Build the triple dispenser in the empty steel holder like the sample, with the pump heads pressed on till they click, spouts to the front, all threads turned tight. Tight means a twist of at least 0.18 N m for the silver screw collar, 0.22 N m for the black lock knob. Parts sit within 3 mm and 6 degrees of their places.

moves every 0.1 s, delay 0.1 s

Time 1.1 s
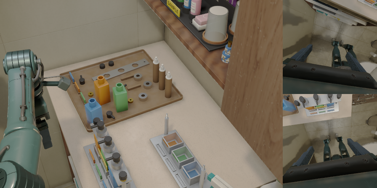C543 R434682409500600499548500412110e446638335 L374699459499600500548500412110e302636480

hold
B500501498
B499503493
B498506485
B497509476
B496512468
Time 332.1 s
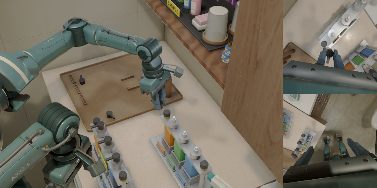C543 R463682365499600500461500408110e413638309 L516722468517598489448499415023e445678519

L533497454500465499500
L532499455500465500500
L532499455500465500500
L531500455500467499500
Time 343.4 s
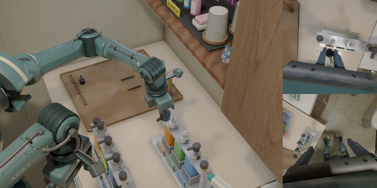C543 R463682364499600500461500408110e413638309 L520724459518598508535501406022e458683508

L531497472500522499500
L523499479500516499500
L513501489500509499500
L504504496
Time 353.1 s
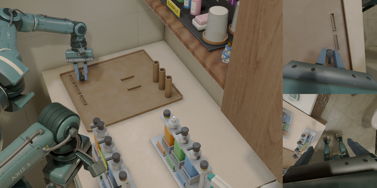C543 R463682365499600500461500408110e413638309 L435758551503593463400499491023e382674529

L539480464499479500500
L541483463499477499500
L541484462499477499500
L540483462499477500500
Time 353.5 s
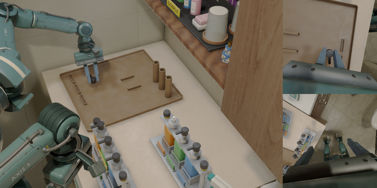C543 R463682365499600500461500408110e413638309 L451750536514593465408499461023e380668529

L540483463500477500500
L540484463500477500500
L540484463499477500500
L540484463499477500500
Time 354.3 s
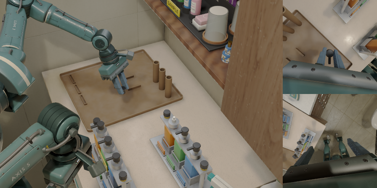C543 R463682365499600500461500408110e413638309 L484736505531593481450499413023e397656530

L539484463499476500500
L539484465500477500500
L538484465500477500500
L539484465499476500500
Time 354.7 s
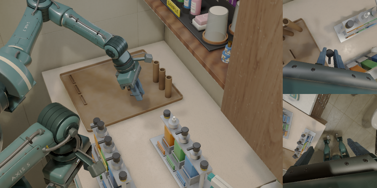C543 R463682365499600500461500408110e413638309 L500730490535593492480499402023e414659530

L539484464499476500500
L538485463500478500500
L537488463500481500500
L535491463500485500500
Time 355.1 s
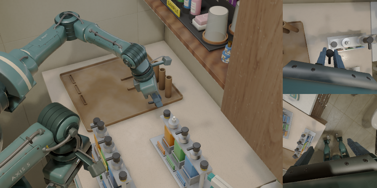C543 R463682365499600500461500408110e413638309 L516723475536593503512499401023e437675524

L529495467500491500500e541523467
L520498475501496499500
L511501487
L504504496500500500500
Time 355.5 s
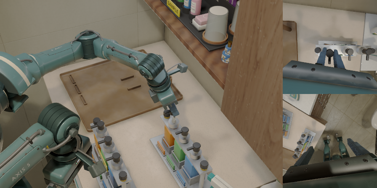C543 R463682364499600500461500408110e413638309 L527721463535593508524499403023e454686511

L500505500
L499505500
hold
L500501500
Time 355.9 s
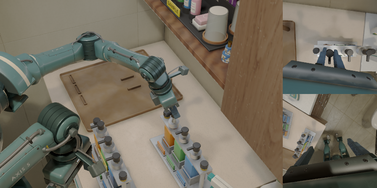C543 R463682365499600500461500408110e413638309 L527723463535593508524499403023e455687510

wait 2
L500501500
L500503500
L500505500
L500506500
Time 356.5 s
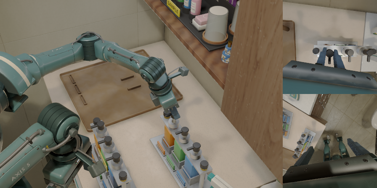C543 R463682365499600500461500408110e413638309 L527724463535593508524499403023e455687510

L500505500
L500505500
L500504500
L500503500
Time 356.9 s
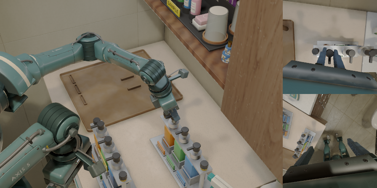C543 R463682365499600500461500408110e413638309 L527726463535593508524499403023e455687510

hold
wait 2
L500505500
L500509500
L499512500
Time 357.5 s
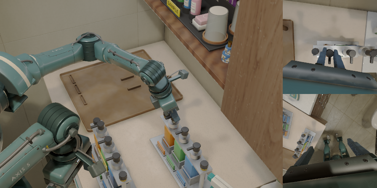C543 R463682364499600500461500408110e413638309 L527727463535593508524499403023e455687510

L500516500500500502500
L500519500
L499521500
L499521500500500503500
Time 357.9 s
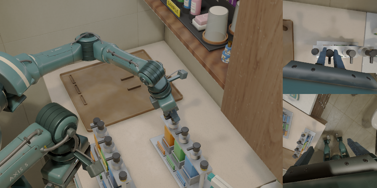C543 R462682364500600500461500408110e413638309 L527727463537593508524498403023e455688510

hold
hold
L500511500500500503500
L500503500
L500500500500500502500
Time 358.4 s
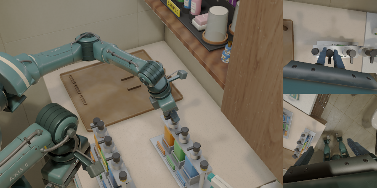C543 R463682364500600500461500408110e413638309 L527727463536593508525499403023e455688510

L500498500
hold
hold
hold
L500498500500500500511
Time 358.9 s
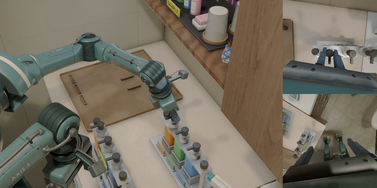C543 R463682365499600500461500408110e413638309 L527727463535593508525499403023e455688510

hold
L499498500
hold
L500495500
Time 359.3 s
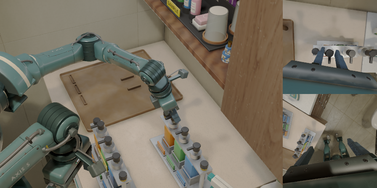C543 R463682365499600500461500408110e413638309 L527726463535593508525499403034e455688510

L500485500
L493476497500502500500
L480473492501505501500
L468478488501505502540
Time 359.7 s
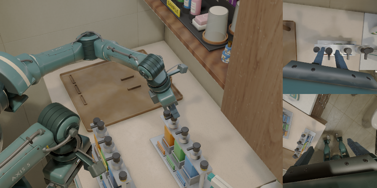C543 R463682365499600500461500408110e413638309 L525719462535593507523499403034e455686510

L459487484500501501540
L456497482500495500540
L457502483501492500534
L463504485500491500500
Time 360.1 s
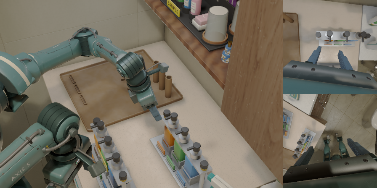C543 R463682365499600500461500408110e413638309 L509715456535593508524500403060e453684513

L470504487500492500500
L480502491500494500500
L490501495
L496501498
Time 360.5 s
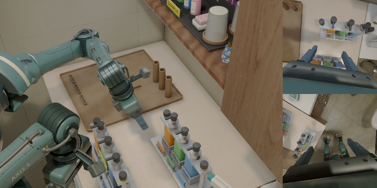C543 R463682364499600500461500408110e413638309 L498716451534593513533500406080e453685512

hold
hold
L500500500
hold
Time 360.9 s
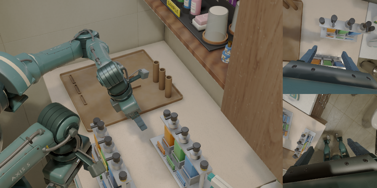C543 R463682365499600500461500408110e413638309 L497716451534593512533500406080e454685512

hold
hold
hold
hold
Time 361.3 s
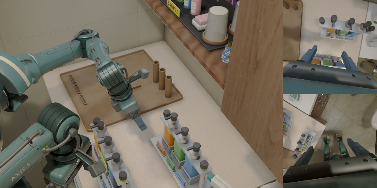C543 R463682365499600500461500408110e413638309 L497716451534593512533500406080e454685512

done
